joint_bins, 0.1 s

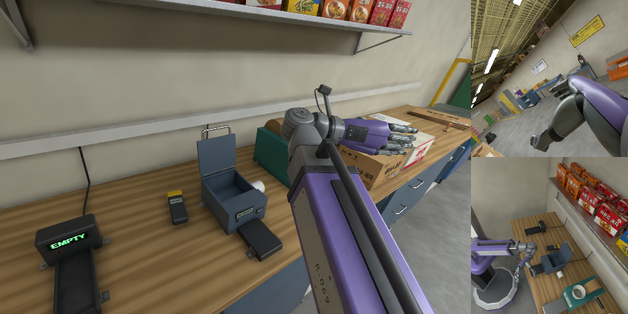R joints -16 106 38 90 97 -29, 599 -81 449, 70 -69 -17, -67 -72 17, 90, tips 15 -5 122, 21 100 120, 4 101 123, -12 101 120, -28 99 100. Torso joints 669. Camera 57 199 632, 84 13 -52, 20 -98 8

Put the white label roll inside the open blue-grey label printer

127 123 126 124 111 125 232 128 129 128 128 128 128 128 128 128 128 127 128 128 126 128 128
